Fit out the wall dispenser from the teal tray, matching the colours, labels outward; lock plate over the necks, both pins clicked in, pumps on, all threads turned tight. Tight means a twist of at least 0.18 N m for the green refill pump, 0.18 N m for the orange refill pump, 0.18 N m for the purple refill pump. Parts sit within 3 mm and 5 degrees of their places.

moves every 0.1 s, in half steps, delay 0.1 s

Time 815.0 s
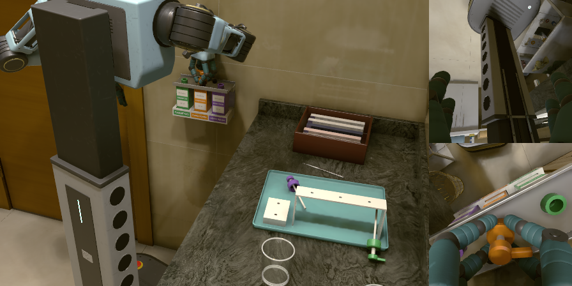C530 R490671667500600500429500571009t519488630i519513631m481513630r481488630e516612595 L406677627506583444599488493112t519566631i519434631m481434631r481566631e339629614

R499496496500470500500t499491501i500508500m500509500r500490501
R499496496501434499500t499492501i500509500m500510500r500489501
R499498496501398499500i500508500m500509501r500494501
R500498497500370500500i500503501m500504501
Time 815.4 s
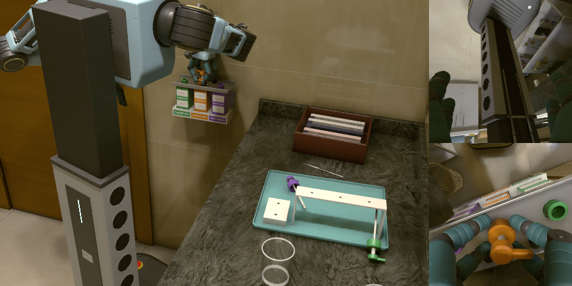C530 R490670667500600500416500555025t519480631i519521631m481521630r481479630e517611595 L406677627506583444599488493112t519566631i519434631m481434631r481566631e339629614

R500500497500356500500m500500501
R501500499500350500500i500499500
R500498497500348500500
R500498497500348500500
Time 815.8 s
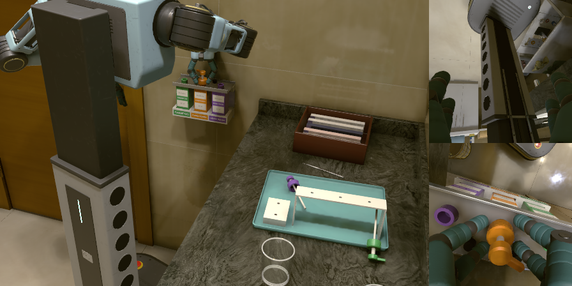C530 R490671667500600500404500473027t518479631i519522631m481522631r481478631e518609596 L406677627506583444599488493112t519566631i519434631m481434631r481566631e339629614

R500498497500348500500
R500498497500348500500
R502498496500346500500
R501498499500346500500
